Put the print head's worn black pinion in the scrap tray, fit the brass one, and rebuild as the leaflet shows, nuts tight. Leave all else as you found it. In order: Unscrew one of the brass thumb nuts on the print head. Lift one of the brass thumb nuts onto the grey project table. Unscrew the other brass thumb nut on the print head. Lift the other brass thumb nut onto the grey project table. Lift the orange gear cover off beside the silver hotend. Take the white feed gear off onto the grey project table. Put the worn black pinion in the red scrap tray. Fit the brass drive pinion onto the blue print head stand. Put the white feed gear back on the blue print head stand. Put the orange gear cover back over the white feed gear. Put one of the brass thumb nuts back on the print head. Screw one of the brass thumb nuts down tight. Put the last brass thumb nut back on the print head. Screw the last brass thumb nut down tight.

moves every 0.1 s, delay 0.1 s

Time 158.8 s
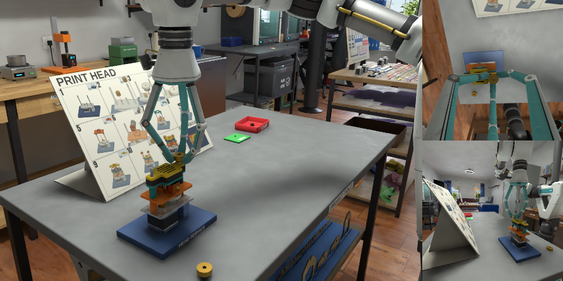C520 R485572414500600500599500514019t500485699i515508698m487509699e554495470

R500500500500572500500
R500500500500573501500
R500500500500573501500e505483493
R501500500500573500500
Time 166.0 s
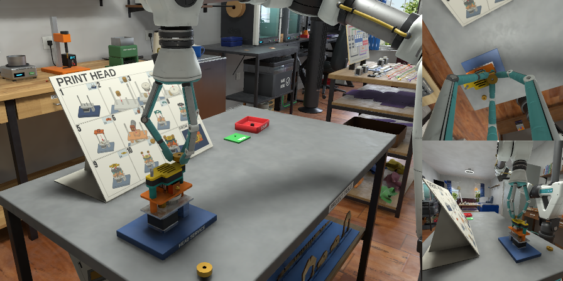C520 R485572414500600500598500481019t500484699i514507699m486507699e555493470

R501499498500576500500
R500499498500576500500
R500499498500576500500e504480488
R500499498500577500500
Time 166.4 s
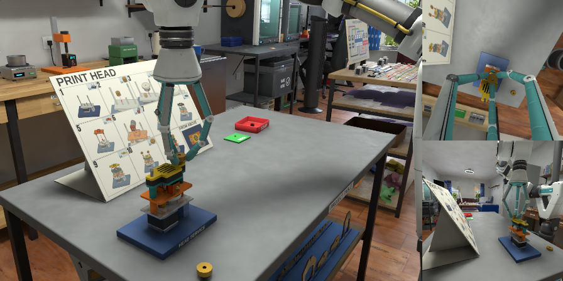C520 R485572414500600500548500412019t500484699i514508699m485507699e556487467

R500499498500577500500
R500499498500577500500
R500499499500563500500
R500499499500539500500
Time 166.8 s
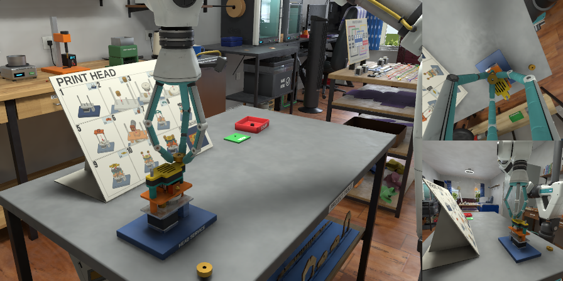C520 R485572414500600500462500408019t500484699i514508699m485507699e558480462

hold
R500499499500505500500i481492493m520487491
hold
hold
